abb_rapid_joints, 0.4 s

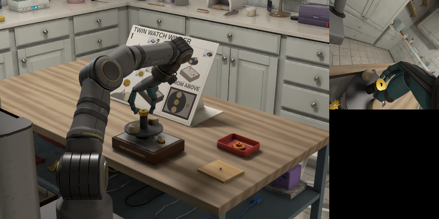R joints 138 -45 130 63 65 106 -121, 470 211 128, 0 0 -100, -55 84 0, 32, tips 12 17 105, 20 61 105, 5 62 106. Torso joints 475. Base. Camera -613 -857 732, 69 62 -37, 67 -74 0
MoveAbsJ [137.8,-45.3,129.8,62.9,64.5,105.5,-121.5], vmax, fine, tool0;
g_MoveTo 31.8;
Set_thumb [12.4,16.9,104.7];
Set_index [19.7,61.1,105.5];
Set_middle [5.1,61.6,105.8];
Set_torso [474.8];
Set_base [0.0,0.0,0.0];

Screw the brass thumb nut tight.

MoveAbsJ [137.5,-45.1,129.5,63.6,64.8,104.9,-120.6], vmax, fine, tool0;
g_MoveTo 10.6;
Set_thumb [12.4,22.9,104.7];
Set_index [19.7,56.1,105.5];
Set_middle [5.1,56.6,105.3];
Set_base [0.2,0.1,0.0];
